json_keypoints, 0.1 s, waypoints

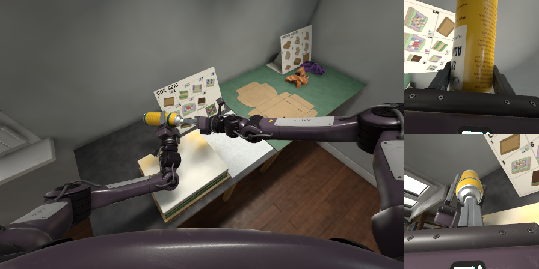R 569 60 311, 41 85 -34, 53 -52 -67, 0. L 617 154 277, 98 16 7, -13 42 90, 65. Base. Head 0 54. Camera 129 -3 817, 59 0 -81, 0 -100 0
{"right": {"points": [520.2, -41.5, 351.9, 564.0, 65.3, 317.6, 574.7, 54.8, 304.3]}, "left": {"points": [498.4, 134.5, 268.7, 610.9, 171.5, 315.2, 622.2, 135.8, 239.5]}, "base": [0.0, 0.0, 0.000], "head": [-0.001, 0.936]}

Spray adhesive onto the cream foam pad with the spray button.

{"right": {"points": [474.9, 29.8, 353.4, 519.0, 136.1, 317.7, 529.6, 125.2, 304.3]}, "left": {"points": [453.3, 197.2, 268.5, 567.1, 230.4, 310.3, 576.4, 198.1, 243.7]}, "base": [0.9, 0.1, 0.000], "head": [-0.008, 0.936]}
